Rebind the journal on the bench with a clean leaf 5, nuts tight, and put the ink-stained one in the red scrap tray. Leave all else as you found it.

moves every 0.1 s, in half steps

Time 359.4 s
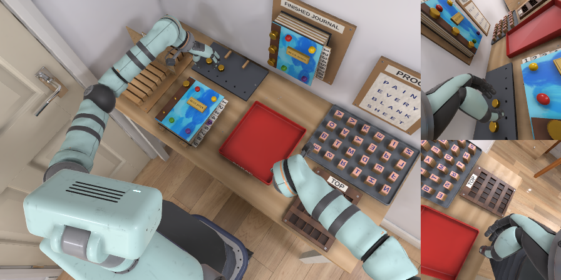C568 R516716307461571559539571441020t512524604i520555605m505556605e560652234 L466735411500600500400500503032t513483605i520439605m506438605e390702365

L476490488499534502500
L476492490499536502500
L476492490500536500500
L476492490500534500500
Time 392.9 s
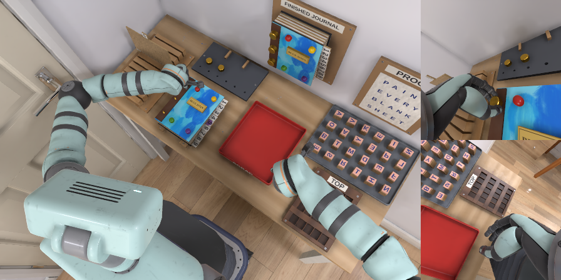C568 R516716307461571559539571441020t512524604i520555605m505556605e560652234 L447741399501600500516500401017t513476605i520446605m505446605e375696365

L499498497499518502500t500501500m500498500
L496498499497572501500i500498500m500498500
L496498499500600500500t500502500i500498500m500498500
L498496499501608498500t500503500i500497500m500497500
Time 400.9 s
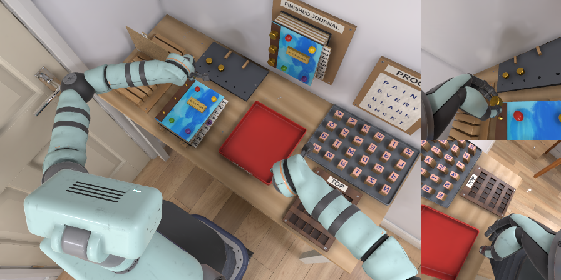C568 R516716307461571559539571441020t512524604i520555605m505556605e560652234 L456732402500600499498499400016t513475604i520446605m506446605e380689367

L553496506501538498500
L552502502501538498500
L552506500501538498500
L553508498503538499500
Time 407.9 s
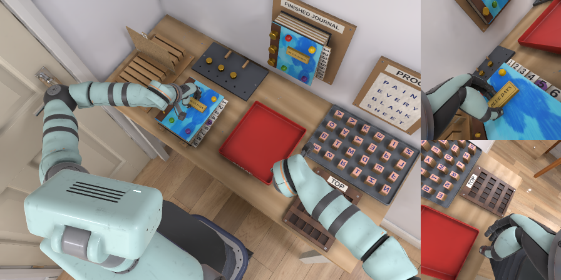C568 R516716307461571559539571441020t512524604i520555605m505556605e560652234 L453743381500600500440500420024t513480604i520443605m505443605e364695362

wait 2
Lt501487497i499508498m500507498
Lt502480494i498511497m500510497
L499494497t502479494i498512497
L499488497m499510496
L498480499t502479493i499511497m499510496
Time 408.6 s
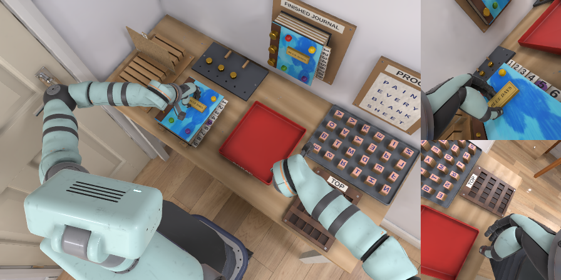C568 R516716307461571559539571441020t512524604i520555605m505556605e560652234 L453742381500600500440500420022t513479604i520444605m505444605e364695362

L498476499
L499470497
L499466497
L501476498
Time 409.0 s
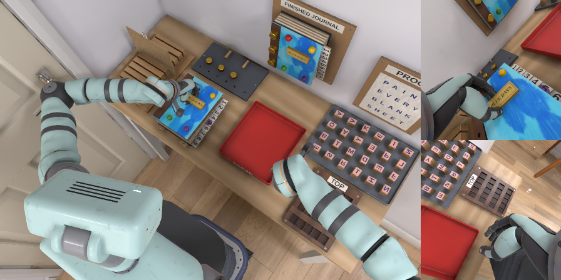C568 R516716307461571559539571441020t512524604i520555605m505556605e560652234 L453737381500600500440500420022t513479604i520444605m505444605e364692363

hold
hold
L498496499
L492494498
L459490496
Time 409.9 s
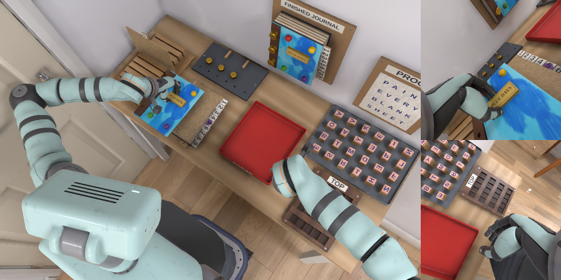C568 R516716307461571559539571441020t512524604i520555605m505556605e560652234 L435735384501600499439500421022t513479604i520444605m505444605e347681356

L426498556
L428500557
R499500504 L426498556
R496512534498492499500 L426498556
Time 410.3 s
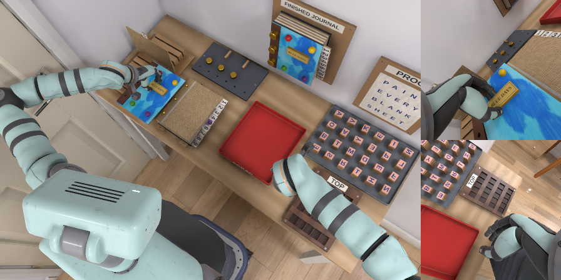C568 R516716307461571559539571441020t512524604i520555605m505556605e560652235 L418735397501600499439500421022t513479604i520444605m505444605e338673349

R491524568499484497500 L426500556
R487530588499482497500 L428510557
R484530591497482497500 L434522550
R481528588497482497500 L457532529
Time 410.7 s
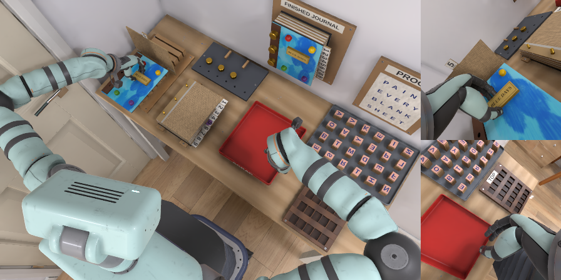C568 R513723325455573551548568445020t512524604i520555605m505556605e556656254 L403738410501600499439500421022t513479604i520444605m505444605e335670345

R476526585499482497500 L483536507t501484496i499508498m500507498
R474522584499484497500 L497522497t500494499i500503499m500503499
R472518583501488498500 L501500496t500501500i500499500m500499500
R469516585501492498500 L501484496t500501500
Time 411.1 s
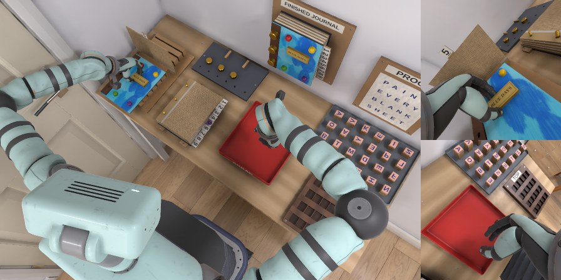C568 R507728344450575544555566449020t512524604i520555605m505556605e547661273 L400744411500600499439500421024t512480604i520443605m505443605e335673346

R467514586501494498500 L502468494500502500500t500501500i500498500m500498500
R462510587501494498500 L499452483502514501500t500502500i500497500m500498500
R460512582501494498500 L498448468502528501500t500505500i500494500m500494500
R455516578501492498500 L496454459500532500500i500494500m500494500
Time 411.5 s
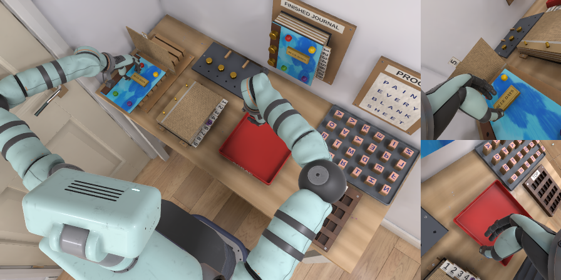C568 R499732364449576540559565451020t512524604i520555605m505556605e532666290 L400736408500600500431500427030t512483605i520440606m505440605e334666343

R450522572501492498500 L497462455500534500500
R447536561 L496470453500534500500
R450548547503500499500 L493474450498534499500
R461544532 L492480445498536499500
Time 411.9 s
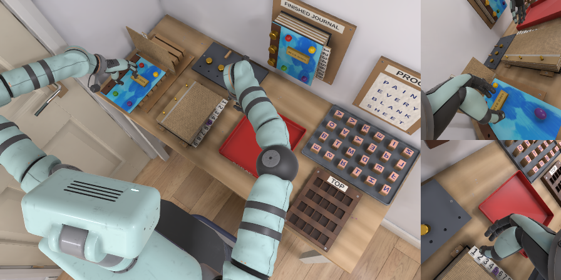C568 R487740378448577538561564453020t512524604i520555605m505556605e511676301 L399729398500600500415500447037t512486604i520435606m505435605e332657337

R475534519 L494486446500532500500
R487518507 L496490465500520500500
L500494485
hold
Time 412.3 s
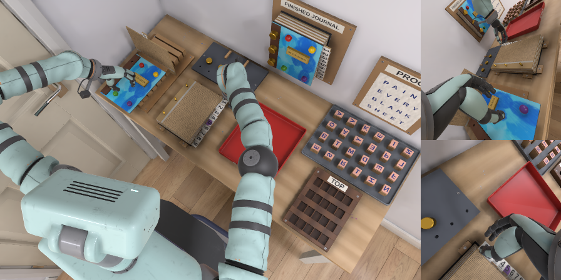C568 R484745381448577538561564454020t512524604i520555605m505556605e504680303 L398727391500600501408500461037t512486604i520435606m505435605e332652334

L501498498
hold
hold
L499498496
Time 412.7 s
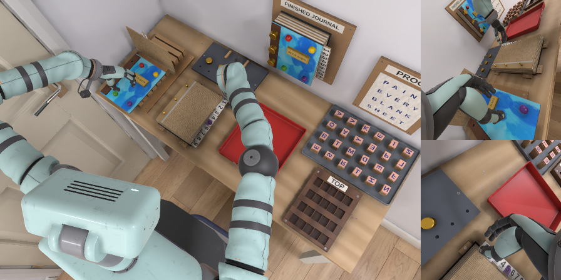C568 R484745381449577539561564454020t512524604i520555605m505556605e504680303 L398728391500600500408500461037t512486604i520435606m505435605e332653334

R502496494 L500498494
hold
hold
hold
R487500502503500503500
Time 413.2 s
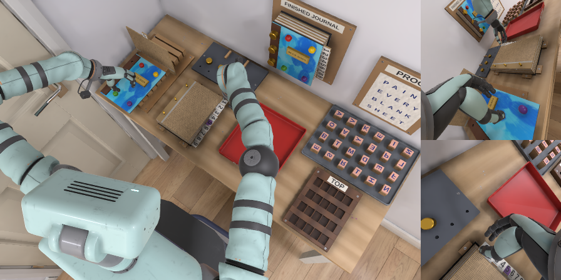C568 R484745381449577539561564454020t512524604i520555605m505556605e504680303 L398728391500600500408500461037t512486604i520435606m505435605e332652334

R476502509506500506500
R483488507514500515500
R489472501519500525500
R487470496523500528500
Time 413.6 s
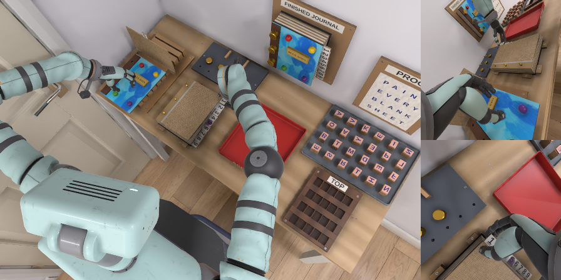C568 R479743383441567545553575460020t512524604i520556605m505556605e509681301 L398728391500600500408500461037t512486604i520435606m505435605e332652334

R478474495523500528500
R474480490520500529500
R474484483521500527500
R471490472521500526500
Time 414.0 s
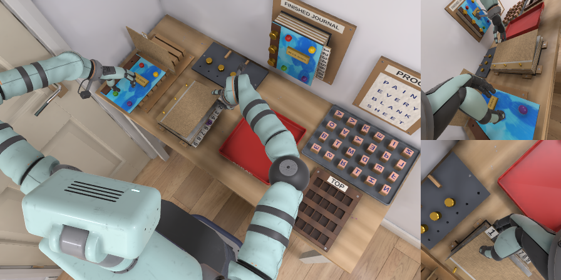C568 R474739382429545554536589473020t512524604i520556605m505556605e522684296 L398728391500600500408500461037t512486604i520435606m505435605e332652334

R470494463518498524500
R470496457514498521500 L501496496
R467498452514500517500
R467500450512500514500
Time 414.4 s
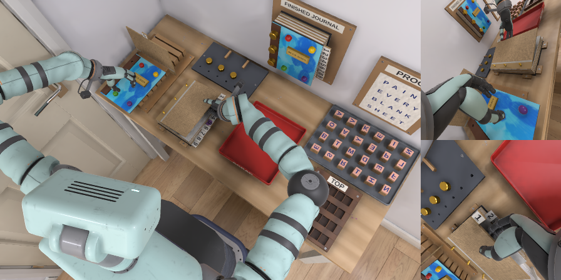C568 R466738373423526559521597485020t512524604i520556605m505556605e532690289 L398728391500600500408500461037t512486604i520435606m505435605e332653334

R471500453508500513500t500502500i500497500m500497500
R482502469504498508500t500505500i500495500m500495500
R496506486i500495500m500495500
R502508494t500504500i500495500m500495500
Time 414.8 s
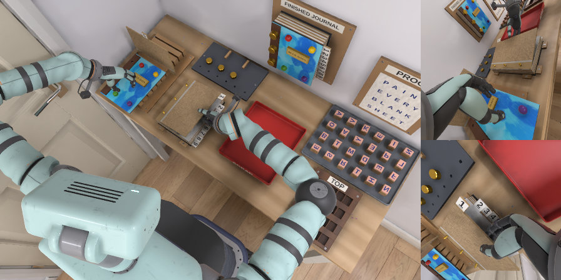C568 R462739367422519559515598489013t513527604i520552605m505552605e535693285 L398728391500600500408500461037t512486604i520435606m505435605e332653334

R501506496500500500500t500504500i500495500m500494500
Rt500504500i500495500m500494500
R501498498501500503500t500504500i500494500m500494500
R499498497511500512500t500504500i500494499m500494499
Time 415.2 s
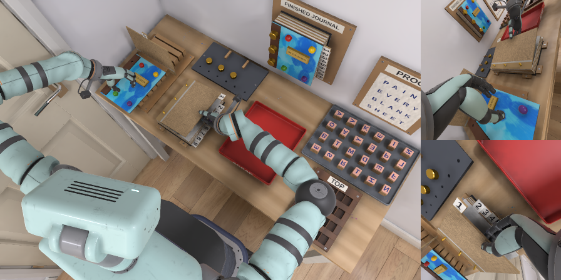C568 R463740367422519559515598489003t513531604i520547606m506546606e535694285 L398728391500600500408500461037t512486604i520435606m505435605e332653334

R499500497518500522500t500501500i500497500m500498499
R501500498519500525500t502517493i498493496m499492495
R501498496518500522500t504533482i496486493m498486491
R501496496513500519500t507541471i494480488m498481487
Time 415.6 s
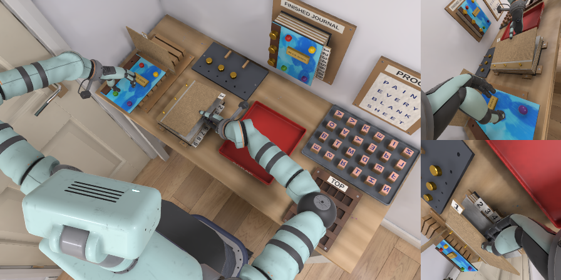C568 R462740367420497560498600502000t513532604i520544605m506544605e537705279 L398728391500600500408500461037t512486604i520435606m505435605e332653334

R504494495510500514500
R504492493510500509500i495480489m498479487
R504492493508500509500m498480487
R504490495t507538473i494479488m498479486
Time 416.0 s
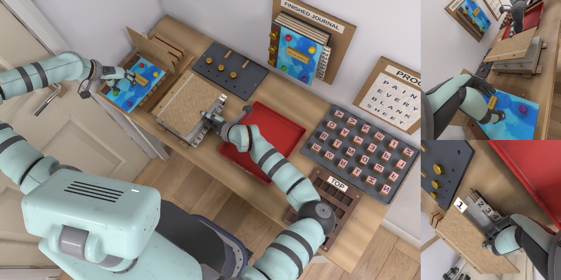C568 R463739367421487560490599508000t513535603i520545605m505545605e538710276 L398728391500600500408500461037t512486604i520435606m505435605e332653334

R501490496
R499492496
hold
hold
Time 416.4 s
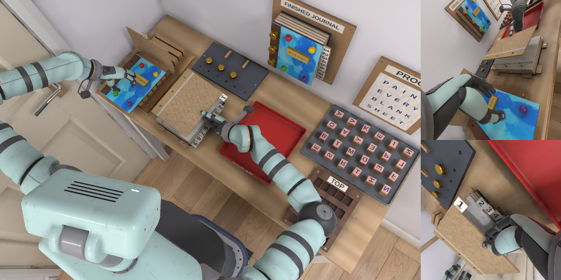C568 R463738366421486560489599508000t513535603i520544605m505545605e538710275 L398728391500600500408500461037t512486604i520435606m505435605e332653334

R530478472497500497500
R559462445494500492500
R571464434493500489500
R574472431492500491500
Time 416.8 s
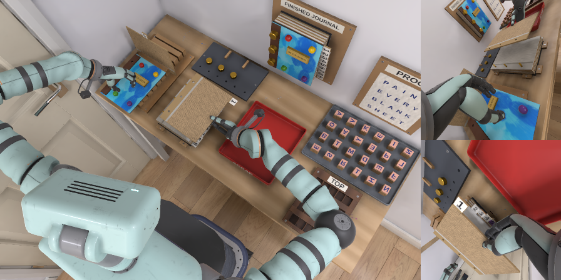C568 R474733357421493561494600505000t513535603i520544605m505545605e548703267 L398728391500600500408500461037t512486604i520435606m505435605e332653334

R574482431494498494500
R572490432495498494500
R573492433497498495500
R574494431497498495500
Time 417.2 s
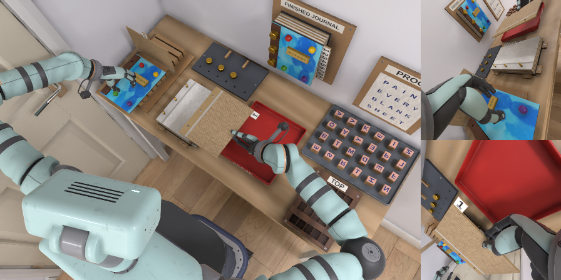C568 R490731343420499561499600500000t513535603i520544605m505545605e558697251 L398728391500600500408500461037t512486604i520435606m505435605e332653335

R575494429495498494500t506537474m497478485
R575494429495500494500
R574494431497500497500
R574494431497498497500
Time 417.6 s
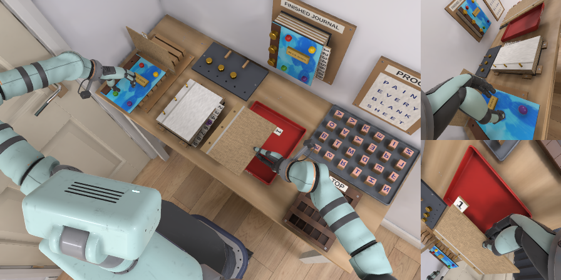C568 R507730328421504561503600497000t513535603i520544605m506545605e563691233 L398728391500600500408500461037t512486604i520435606m505435605e332653335

R576496432495498494500
R576496432495498494500
R574496431497500495500
R574496431497500495500e493460441
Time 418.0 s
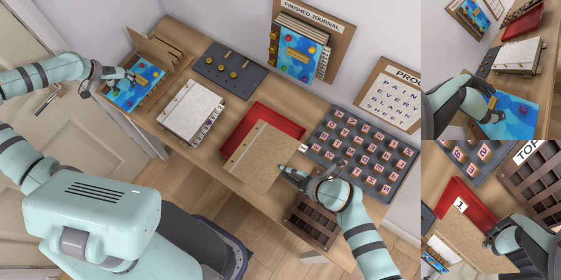C568 R524730314421509560507600494000t513535603i520544605m506545605e563684216 L398728391500600500408500461037t512486604i520435606m505435605e332653335

R573496433495498496500
R575496434495498496500
R575494434497500495500
R575496434497500495500
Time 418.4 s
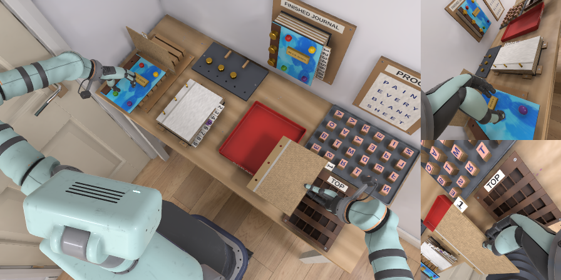C568 R540730299421514560511599491000t513535603i520544605m506545605e560675205 L398728391500600500408500461037t512486604i520435606m505435605e332653335

R575500435495498494500
R576504438
R575508440497500497500
R575516442495500494500
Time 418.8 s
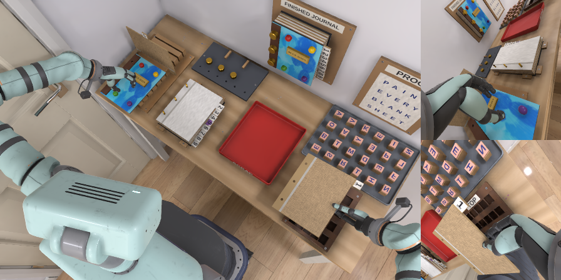C568 R558731286421518559514598489000t513535603i520544605m506545605e558671200 L398728391500600500408500461037t512486604i520435606m505435605e332653335

R569530446495500494500
R559544453495500494500
R534556473
R509558492497500495500t504529483i495483491m498483489
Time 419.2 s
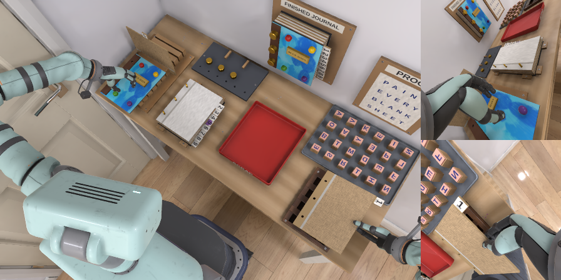C568 R570741277422522558517598486000t513535603i520544605m506545605e559675201 L398728391500600500408500461037t512486604i520435606m505435605e332653335

R496536501490500486500t501511496i498494498m499494497
R493510502482500476500t500499500i500501500m500501500
R493500502479502473500t500499500i500501500
R493502502479502473500t500498500i500501500m500501500
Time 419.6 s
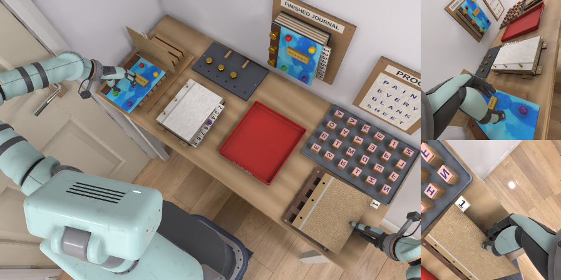C568 R570747277427540555532592476001t513533604i521547606m506547606e559674201 L398728391500600500408500461037t512486604i520435606m505435605e332653335

R493508502479500473500i500502499m500502499
R495510503481500473500t500495500i500505499m500506499
R495510503482500476500t500489500i500510499m500510499
R498510499484500478500t500491501i500510500m500508500
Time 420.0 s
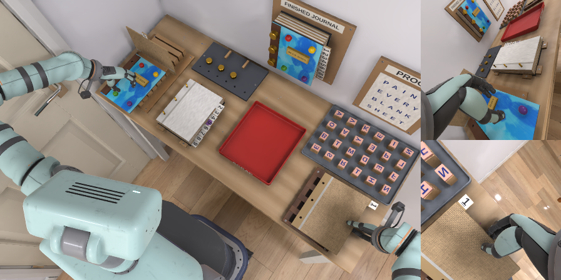C568 R569750277437561548549579463012t513528604i521552605m506552605e559673202 L398728391500600500408500461037t512486604i520435606m505435605e332653335

R512504487487500481500t500495501i499508500m500504500
R526496477492500487500
R519496481495500494500i499499500
Ri500497500m500499500
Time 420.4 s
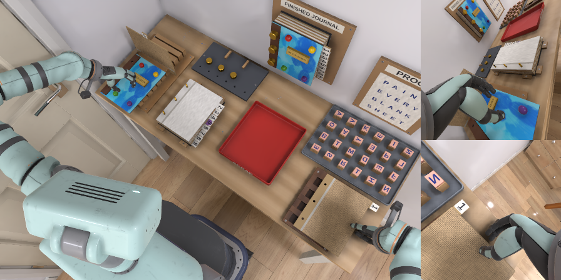C568 R573751274444570543556571458023t513523605i520559605m506556605e559671202 L398728391500600500408500461037t512486604i520435606m505435605e332653335

R501498498
hold
R498490499
R498456499497500495500
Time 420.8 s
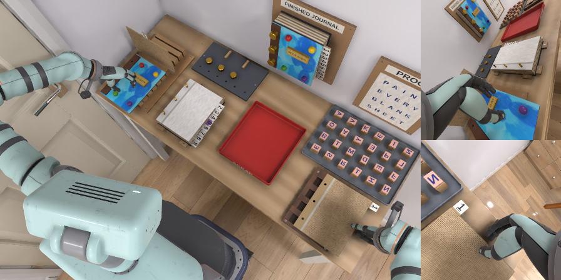C568 R573750274443570543556571458021t513523605i520556605m506555605e559671202 L398728391500600500408500461037t512486604i520435606m505435605e332653335

R495422503496500492500
R474422523495500494500
R448438545
R438454558e511500531
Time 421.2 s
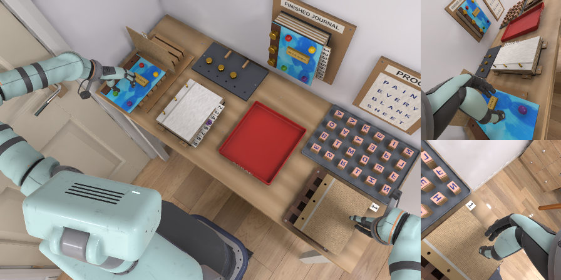C568 R568736279447574541559567456021t513523605i520556605m506555605e558666202 L398728391500600500408500461037t512486604i520435606m505435605e332653335

R435466561
R432480563500500500500
R429490566
R430494568500500500500
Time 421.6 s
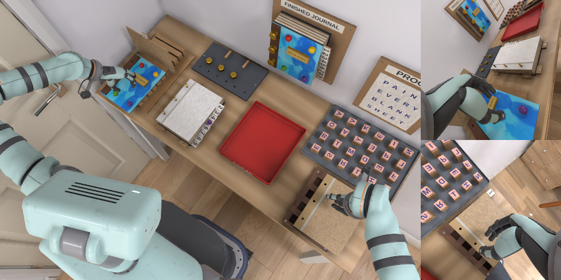C568 R553731294447574541559567455021t513523605i520556605m506555605e562670213 L398728391500600500408500461037t512486604i520435606m505435605e332653335

R432496569
R436498570500500500500
R435500572
R437498573
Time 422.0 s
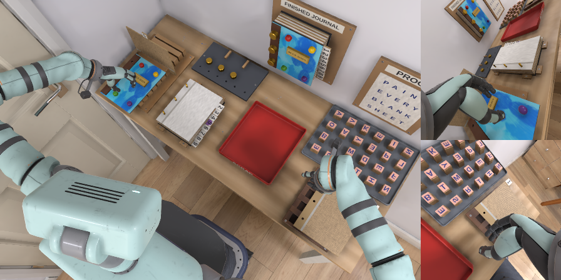C568 R538731310447575540560566455021t513523605i520556605m506555605e564676231 L398728391500600500408500461037t512486604i520435606m505435605e332653335

R439498573501500498500
R440500571
R439500573500500500500
R439500573
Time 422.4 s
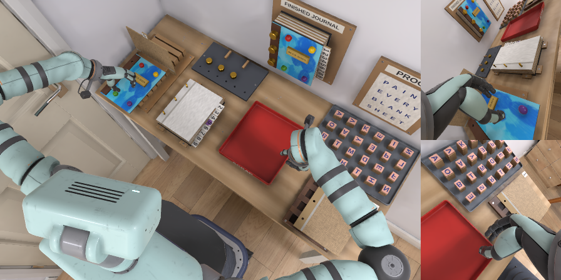C568 R524732327448576539560566454021t513523605i520556605m506555605e560680252 L398728391500600500408500461037t512486604i520435606m505435605e332653334

R439500573
R441500574501500498500
R442500572
R442500572
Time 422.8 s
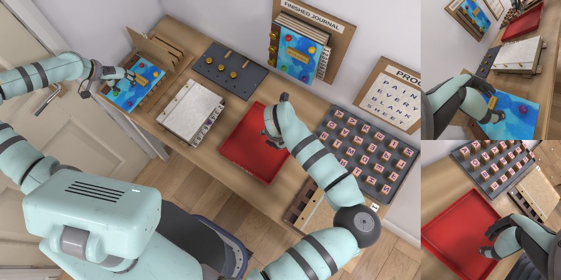C568 R513732341448576539561565454021t513523605i520556605m506555605e551682271 L398728391500600500408500461037t512486604i520435606m505435605e332653334

R442500572
R440504571
R440504569
R439504569501500498500e418510567
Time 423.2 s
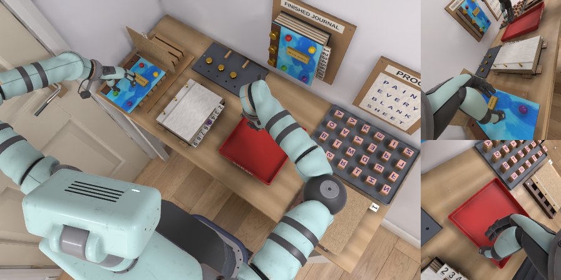C568 R497734360448576539561565454021t513523605i520556605m506555605e536682287 L398728391500600500408500461037t512486604i520435606m505435605e332653334

R437510566
R440530557
R450546545
R466548529
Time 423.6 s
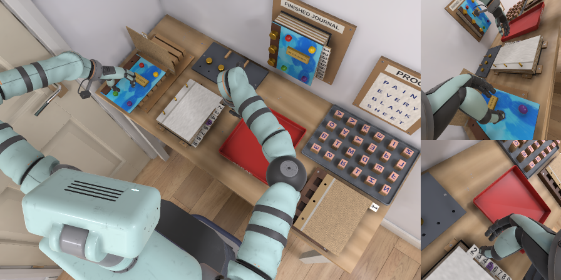C568 R485739372449577538561564453021t513523605i520556605m506555605e517686298 L398728391500600500408500461037t512486604i520435606m505435605e332653334

R480538517
R492520506
R498504499
hold
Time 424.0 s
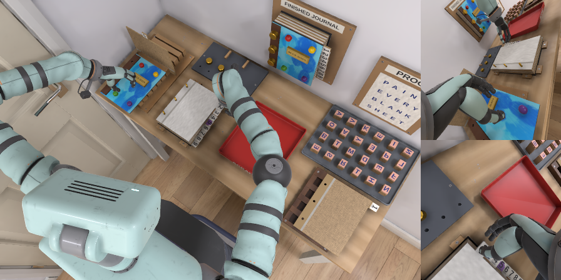C568 R481746376449577538561564454021t513523605i520556605m506555605e511689300 L398728391500600500408500461037t512486604i520435606m505435605e332652334

hold
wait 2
R503496499
hold
hold
